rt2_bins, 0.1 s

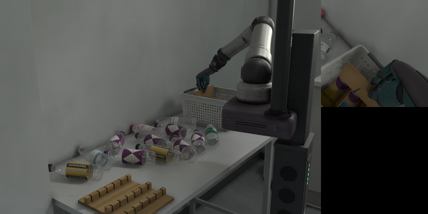R 480 -492 926, 1 -2 -100, 100 5 1, 0, tips 15 40 125, 21 54 126, 4 51 126, -12 48 122, -28 49 110. Base. Camera -303 1418 1453, 46 -84 -29, -88 -48 -2

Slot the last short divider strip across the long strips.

0 128 129 122 129 127 128 255 128 128 128 128 128 128 128 128 128 128 128 128 128 128 128 128 128 128
